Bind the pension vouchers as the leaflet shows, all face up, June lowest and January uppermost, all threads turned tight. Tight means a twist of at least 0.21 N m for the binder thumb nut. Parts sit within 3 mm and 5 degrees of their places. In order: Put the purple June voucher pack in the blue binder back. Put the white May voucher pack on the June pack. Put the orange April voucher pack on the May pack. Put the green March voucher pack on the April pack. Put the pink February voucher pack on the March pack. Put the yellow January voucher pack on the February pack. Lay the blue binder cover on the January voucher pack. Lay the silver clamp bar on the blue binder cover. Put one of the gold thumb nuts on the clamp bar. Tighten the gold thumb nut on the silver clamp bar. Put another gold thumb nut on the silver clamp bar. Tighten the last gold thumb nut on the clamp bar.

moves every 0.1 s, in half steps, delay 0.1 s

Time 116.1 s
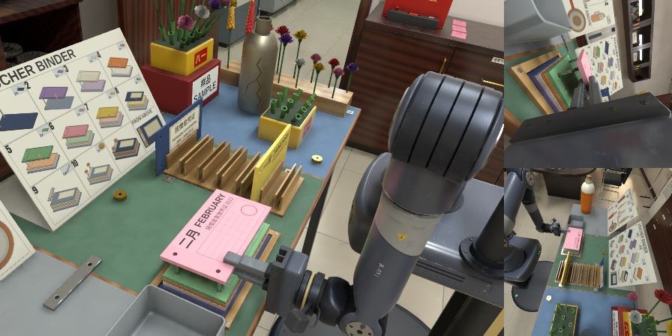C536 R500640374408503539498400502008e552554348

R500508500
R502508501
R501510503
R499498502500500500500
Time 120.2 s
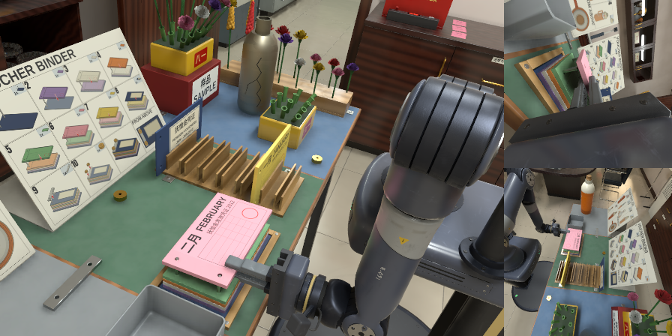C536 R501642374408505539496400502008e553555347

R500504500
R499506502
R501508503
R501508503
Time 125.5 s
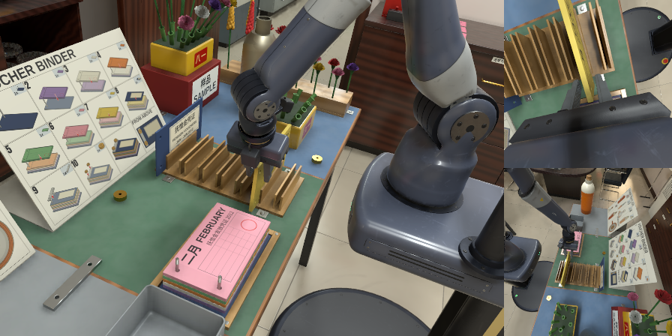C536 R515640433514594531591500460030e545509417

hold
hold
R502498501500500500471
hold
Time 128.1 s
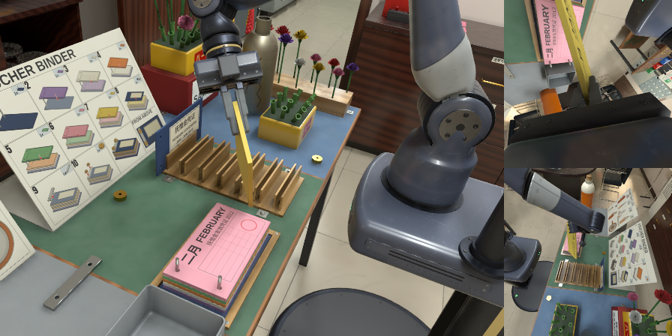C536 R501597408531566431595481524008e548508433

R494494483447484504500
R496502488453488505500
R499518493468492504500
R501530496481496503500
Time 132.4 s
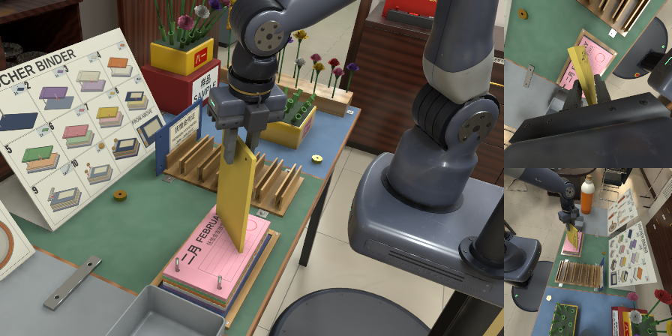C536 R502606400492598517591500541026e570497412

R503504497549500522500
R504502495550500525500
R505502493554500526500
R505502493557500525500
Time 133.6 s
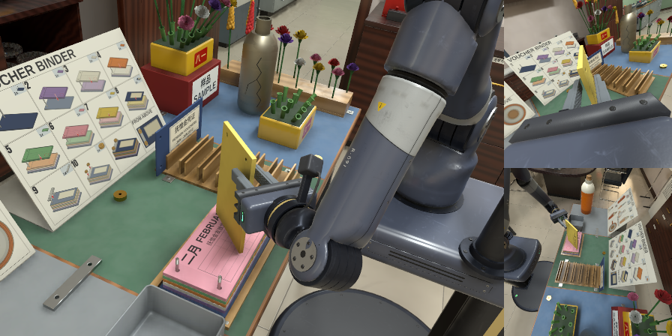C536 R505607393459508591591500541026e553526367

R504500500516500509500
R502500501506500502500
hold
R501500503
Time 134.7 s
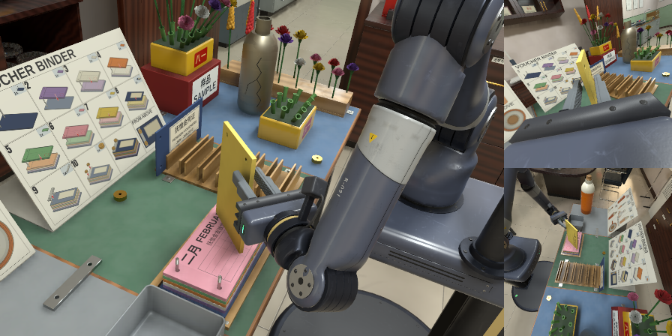C536 R505607393459500591591500541026e551529365

hold
hold
hold
hold
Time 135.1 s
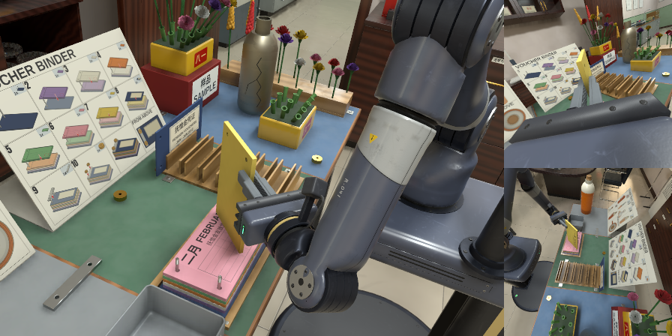C536 R505607392459500591591500541008e551529364

R500490500504498495500
R501478498512492486500
R500482494520486476500
R501498487531480467500
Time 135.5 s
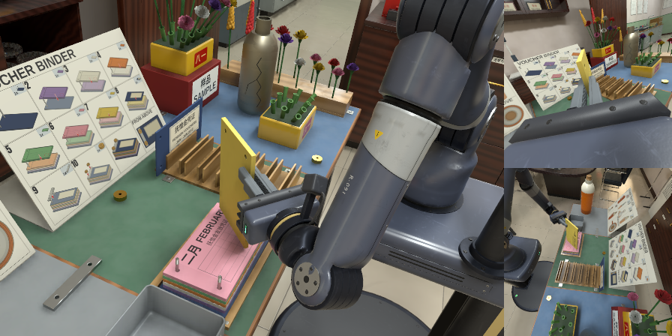C536 R505605392453497588588487546008e553528365

R498514484537478461500
R494522483538478459500
R491526479536476458500
R490530477536476458500
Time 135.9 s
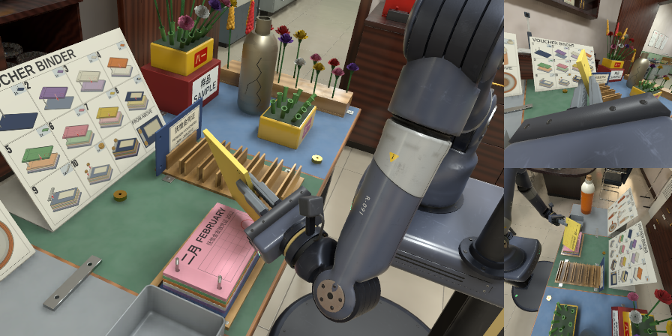C536 R504609387437491577569448551008e554533359

R488534476536478458500
R484536474536478458500
R486540477538478459500
R487542478538478459500
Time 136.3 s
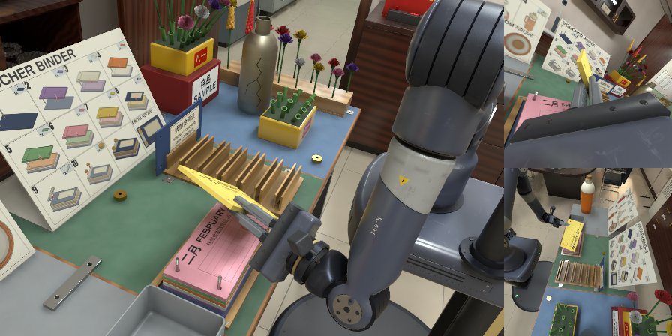C536 R501618381422494562538417540008e554538355

R492542477539476462500
R497542480538476466500
R500542483536480469500
R502538486532482474500
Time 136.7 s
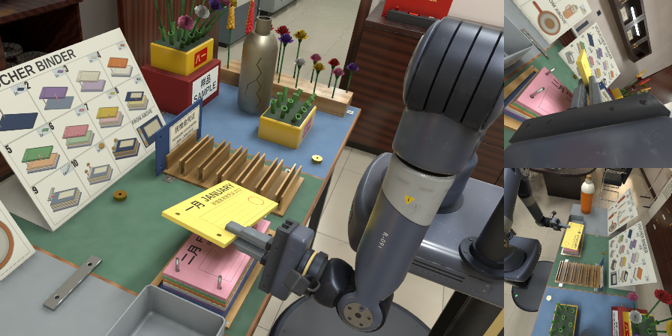C536 R499628376412501547508402518008e554542352

R504536491527484481500
R504532495520488487500
R503522497511494494500
R503508499503498497500
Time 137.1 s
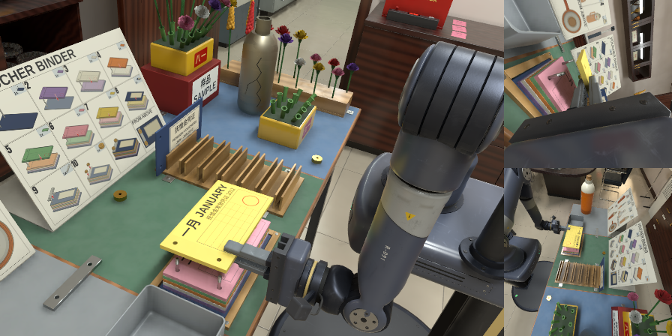C536 R500635374408504539496400502008e554547350

hold
hold
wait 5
R500498500
hold
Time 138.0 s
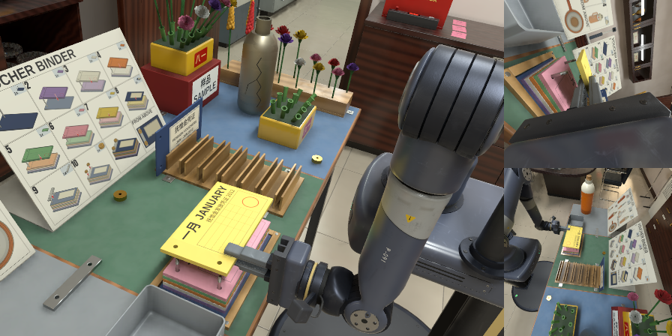C536 R500635374408505539496400503008e554547350

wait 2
R501500503
R502504501502500501500
R502508501
R504508501
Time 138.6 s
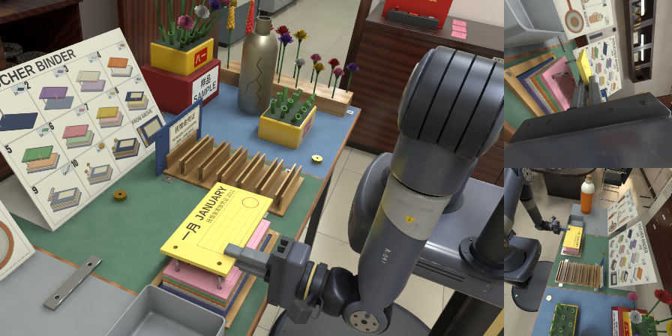C536 R500636374408505539496400502008e554549349

R504508501
R504508501
R502508501
R502508501
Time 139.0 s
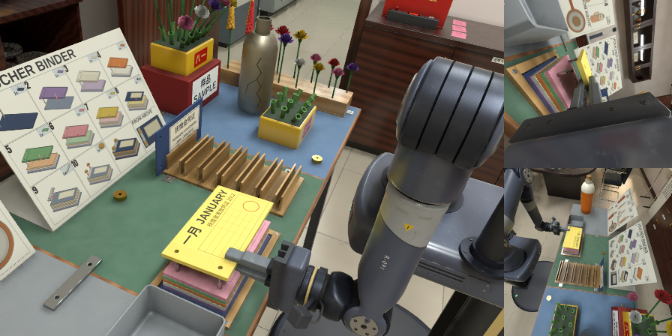C536 R501638374408505539496400502008e554551348

R499508502
hold
R499502502
R500502500
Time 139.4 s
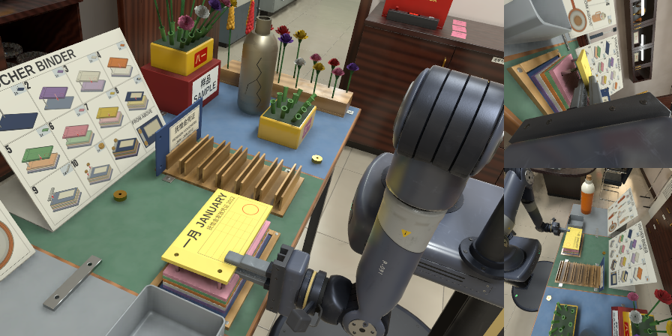C536 R500639374408505539496400502008e553552348

R503502499
R504500501
R503500503
R500500504
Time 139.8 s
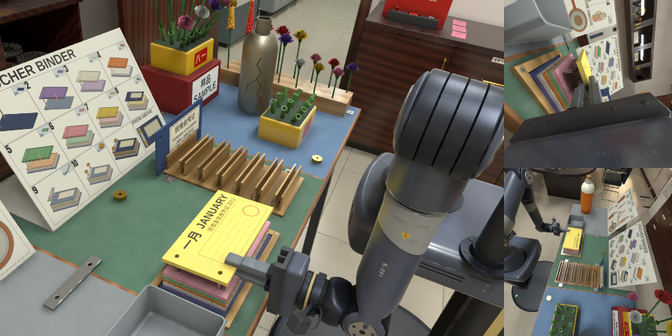C536 R501640374408505539496400502008e553553348

R499502504
hold
R498502499
R499504497
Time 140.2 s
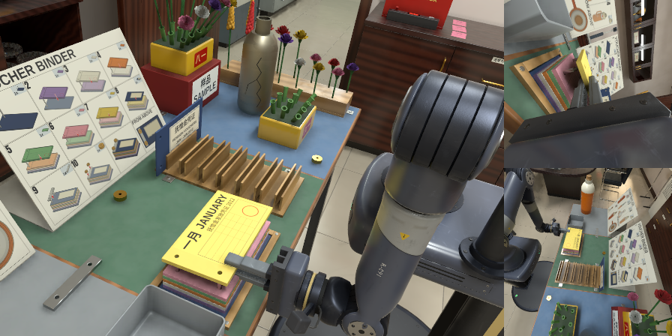C536 R501641374408505539496400502008e553553348

R501504498
R502504501
R503504503
R502502505
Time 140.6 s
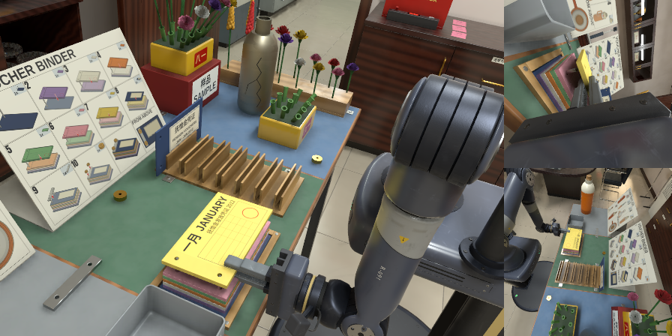C536 R501642374408505539496400502008e553555347

R500502504
R499504502
R498504499
R500506500
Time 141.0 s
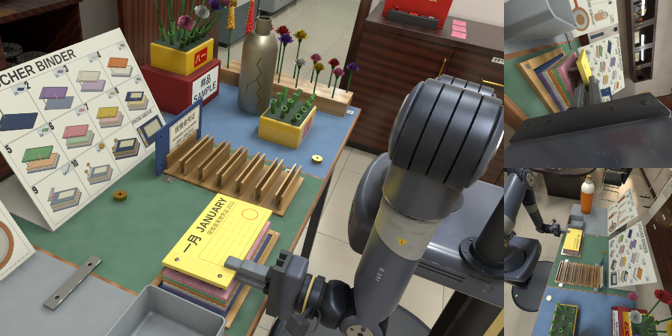C536 R501643374408505539496400502008e553556347

R501506503
R501506503
R500504500
R500502500
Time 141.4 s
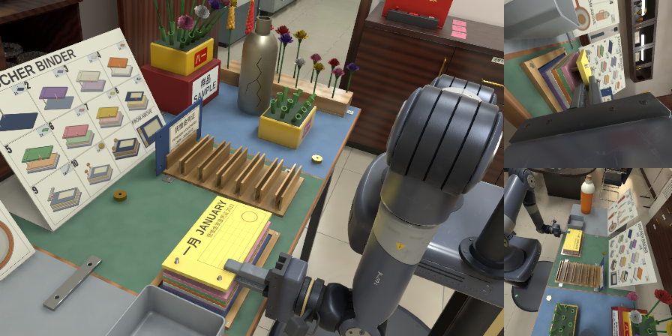C536 R501645374408505539496400502008e552557346

hold
hold
R501498503500500500510
R501498503500500500506
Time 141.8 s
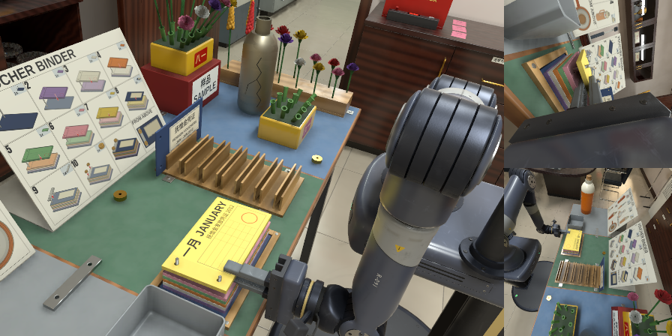C536 R501645374408505539496400502011e552557346

hold
R514500508
R536498517
R552486527497504503500
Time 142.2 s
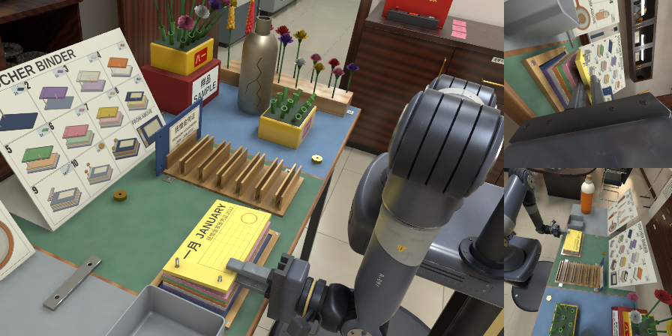C536 R504645375408505539496400502014e555557345

R556466533490512509500
R537450543480526513500
R510444551469540518500
R490450556463548522500
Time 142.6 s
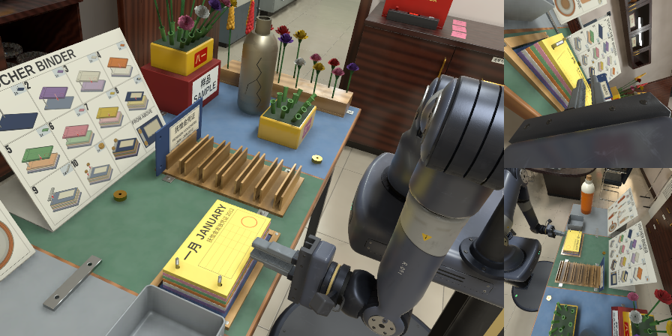C536 R512635384416503555507402516014e558549347

R482460560465550523500
R478468565465552523500
R473476567465552523503
R468482569465550523500
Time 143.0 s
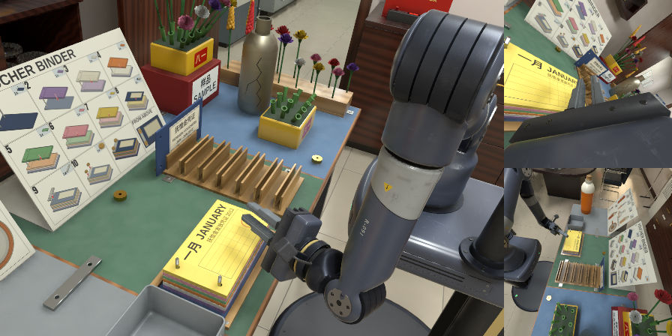C536 R507628398442509581534412534015e548538359

R463486571467550523504
R458488573467550523500
R453490574467550523500
R449490574467550523500
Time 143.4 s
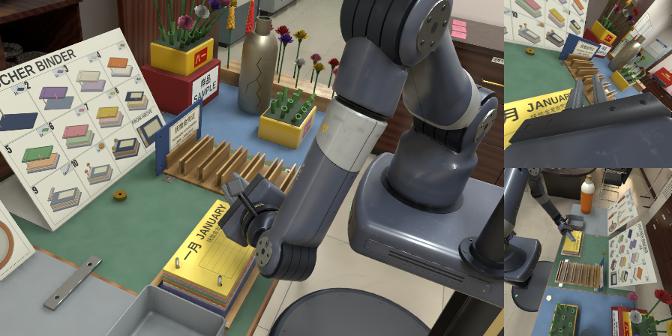C536 R497625414474525593562431536019e537531377

R445490573466548525503
R446490569465548527500
R448488565465548527500
R448488559465546527500
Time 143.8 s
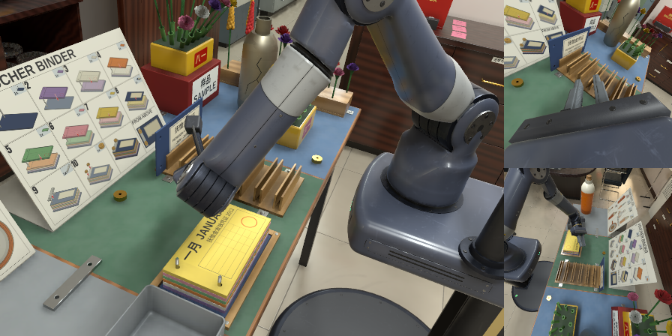C536 R485623429502547588586454523022e531527395

R451492553465546527504
R452492550465546529500
R453490548465544529500
R455490547465542529500
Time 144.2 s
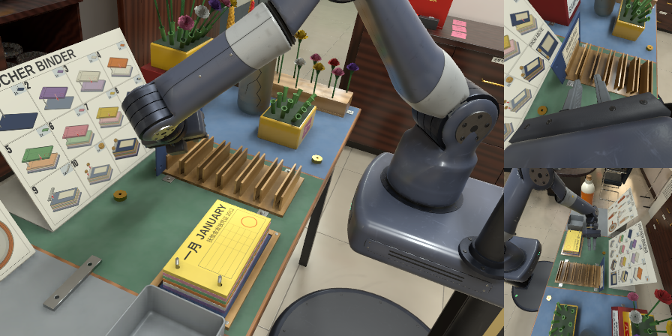C536 R474621441518571569597477499026e528525410

R455492547464544531500
R456492549466542532500
R460492551470538527500
R466498547476532523500
